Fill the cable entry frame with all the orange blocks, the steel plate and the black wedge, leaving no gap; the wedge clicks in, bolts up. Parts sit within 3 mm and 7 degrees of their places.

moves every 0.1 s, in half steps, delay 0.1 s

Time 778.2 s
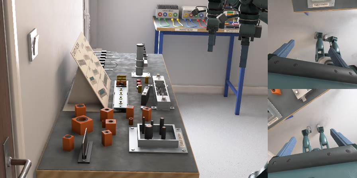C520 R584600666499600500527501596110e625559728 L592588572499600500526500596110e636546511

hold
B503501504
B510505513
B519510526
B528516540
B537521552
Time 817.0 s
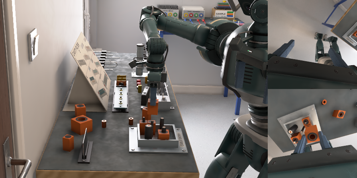C520 R523640602499600500506500600039e518573676 L579588494500600499464500593110e649546471

R526502486
hold
hold
hold
hold
R500512500500498500500e499500494
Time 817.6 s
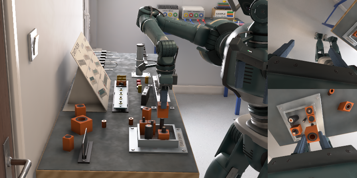C520 R530641598499600499499501600039e516573671 L579588494499600499464500593110e649546471

R500524500e497504493
R500534500
R500540500
R500544500500500500500
R500544500
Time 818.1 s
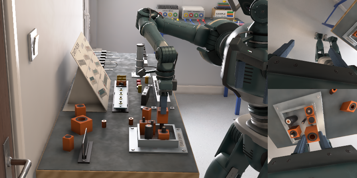C520 R530648598499600500498500600039e515575670 L579588494499600499464500593110e649546471

R500544500
R500540500
R500532500
R500524500500500500510
R500512500500500500504
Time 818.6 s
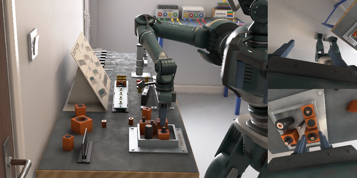C520 R530658598499600500498500600039e513581668 L579588494499600499464500593110e649546471

hold
hold
hold
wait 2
R498476500
R493450503500502500500e509468509
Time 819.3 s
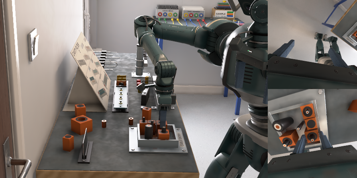C520 R530660598499600500498500600043e513582668 L579588494499600499464500593110e649546471

R472434512502510502500
R447436526504522503503
R421458538503534505500
R406484546505542505504
R399500551505544507500
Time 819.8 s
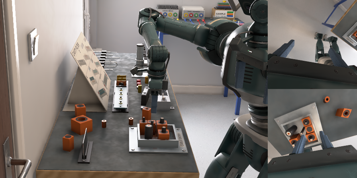C520 R522646602498600501510499600046e517575676 L579588494499600499464500593110e649546471

R397502551505544507500
R399502551505544507500
R399500549507544507503e503498505
R399500549507544507500e500498500
R399500549505544509500e495496491
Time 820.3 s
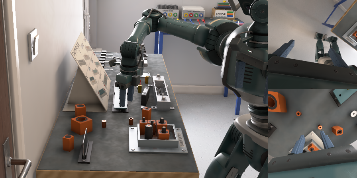C520 R493646616494600508552496585050e521576682 L579588494499600499464500593110e649546471

R399502551505544509500e492498487
R399500551505544509503
R399500549505544507500
R400502547507544507500
R404508546507544507500
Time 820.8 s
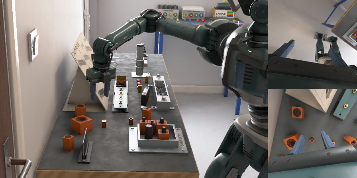C520 R468646629493599514580497561053e518577678 L579588494499600499464500593110e649546471

R412518543505542509500
R441530529503526507500
R472536514502508502503
R491526503
R498510500
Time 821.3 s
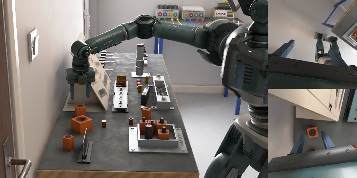C520 R448650639494598520595499532053e513581668 L579588494499600499464500593110e649546471

hold
hold
hold
hold
R502520498500502500497
R504538499500504500493
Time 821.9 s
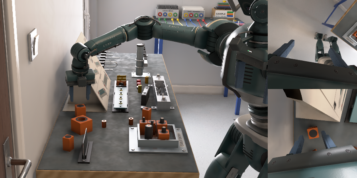C520 R447652639494598520595500532056e513582667 L579588494499600499464500593110e649546471

R502544498
R500536500
R500522500
hold
hold
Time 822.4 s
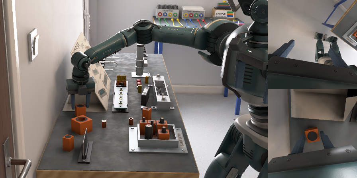C520 R447661639494598520595500531049e512586666 L579588494499600499464500593110e649546471

R500500500500500502478
hold
hold
hold
R500496500
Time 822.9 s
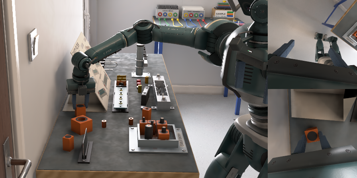C520 R447661639493598520595500531039e512586666 L579588494499600499464500593110e649546471

R500474500
R502446498
R511418492
R525404484
R545410471500504498500e515450519
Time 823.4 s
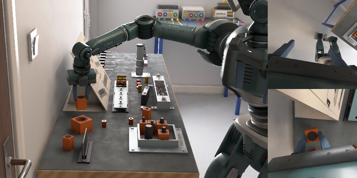C520 R449649638493598520595501531038e513581669 L579588494499600499464500593110e649546471

R567430458500510498500
R585458448500512500500
R594480442500510500500
R596494440500510500500
R597498438500510498500
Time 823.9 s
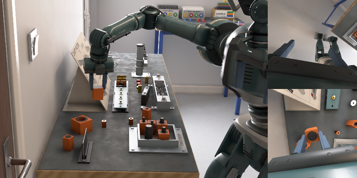C520 R467635627494598520597501524038e517572674 L579588494500600499464500593110e649546471

R599500438498510498500
R599502438498510500500e496486485
R599502438500512500500e492482474
R597500438500512498500e489484468
R597500438500510498500e486488459
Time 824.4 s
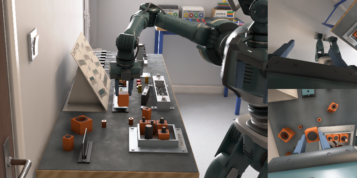C520 R495635610496598521599501514038e516569671 L579588494499600499464500593110e649546471

R596500440498510500500e485490451
R596500440498510500500e486484445
R596502440500510500500
R590514443500510500500
R581530450498508498500
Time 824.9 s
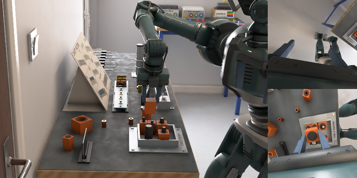C520 R521636594498598521600501505038e513565657 L579588494500600499464500593110e649546471

R551542470498506498500
R522544487
R505528497
hold
R498500500
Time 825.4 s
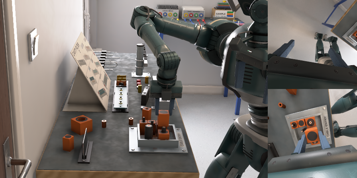C520 R530645588499598521600500501038e510569646 L579588494500600499464500593110e649546471

hold
R500500500
hold
R502504500
R502510498
R502520498
R500530500
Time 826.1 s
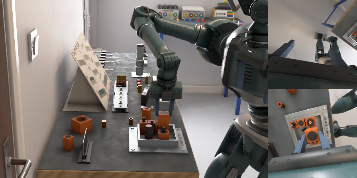C520 R530646588499598520600500501038e510569646 L579588494499600499464500593110e649546471

R500534500
R500536500
R500534500
R500534500e498512490
R502530500
